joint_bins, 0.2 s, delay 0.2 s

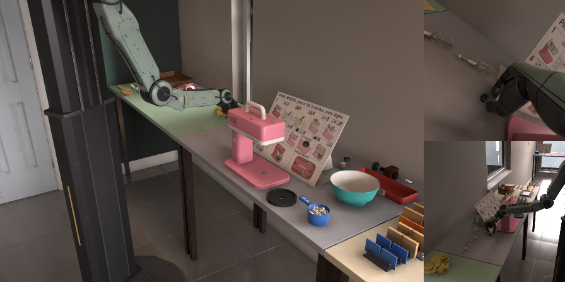R joints -71 17 64 -17 -47 29, 305 565 849, 0 0 -100, 65 76 0, 17, tips 19 31 149, 20 81 150, 8 52 90, -13 49 80. Torso joints 833. Base. Camera 1038 -949 1549, -48 79 -39, 86 51 -3

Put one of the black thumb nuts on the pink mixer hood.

126 131 119 125 133 133 38 128 128 128 128 128 128 128 128 128 128 128 128 128 128 128 128
